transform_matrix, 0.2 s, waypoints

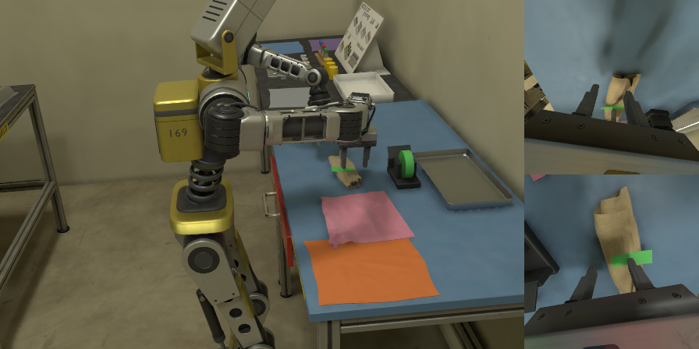R 426 163 915, -3 17 -98, -100 0 3, 55. L 363 281 943, 8 -37 -92, 100 0 9, 45. Base. Camera 67 -1479 1713, 4 90 -44, 100 -7 -6
right matrix: -0.008 -1.000 -0.026 0.426 -0.985 0.004 0.173 0.163 -0.173 0.027 -0.985 0.915; gripper: 0.055
left matrix: 0.034 0.996 0.081 0.363 0.928 -0.002 -0.371 0.281 -0.370 0.088 -0.925 0.943; gripper: 0.045
base: 0.000 0.000 0.000

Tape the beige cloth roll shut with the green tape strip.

right matrix: -0.007 -1.000 -0.005 0.422 -0.993 0.006 0.117 0.163 -0.117 0.005 -0.993 0.914
